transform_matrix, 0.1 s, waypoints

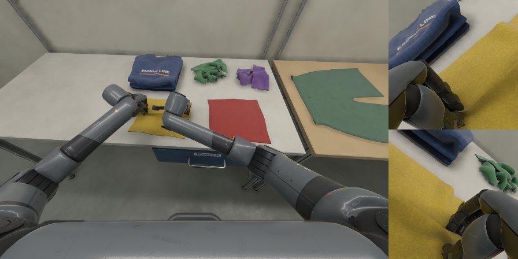R 603 65 838, 1 1 -100, 99 -15 1, 19, tips 17 34 123, 25 67 124, 6 72 124, -14 65 121. L 632 257 839, 1 0 -100, -99 13 -1, 0, tips 16 -34 124, 24 -51 125, 6 -49 125, -13 -48 121. Base. Head 0 55. Camera 120 -1 1402, 58 0 -82, 0 -100 0
right matrix: 0.147 0.989 0.011 0.603 0.989 -0.147 0.010 0.065 0.012 0.009 -1.000 0.838; gripper: 0.019; thumb: 0.017 0.034 0.123; index: 0.025 0.067 0.124; middle: 0.006 0.072 0.124; ring: -0.014 0.065 0.121
left matrix: -0.134 -0.991 0.008 0.632 -0.991 0.134 0.001 0.257 -0.002 -0.008 -1.000 0.839; gripper: 0.000; thumb: 0.016 -0.034 0.124; index: 0.024 -0.051 0.125; middle: 0.006 -0.049 0.125; ring: -0.013 -0.048 0.121
base: 0.000 0.000 0.000
head: -0.001 0.959

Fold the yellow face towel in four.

right matrix: 0.146 0.989 0.030 0.603 0.989 -0.146 0.002 0.065 0.006 0.030 -1.000 0.839; gripper: 0.034; thumb: 0.017 0.021 0.123; index: 0.026 0.074 0.124; middle: 0.006 0.074 0.124; ring: -0.015 0.073 0.121
left matrix: -0.133 -0.991 0.007 0.633 -0.991 0.133 0.003 0.258 -0.004 -0.006 -1.000 0.834; thumb: 0.023 -0.077 0.101; index: 0.022 -0.025 0.111; middle: 0.006 -0.035 0.117
base: 0.000 0.000 -0.001
head: 0.007 0.958
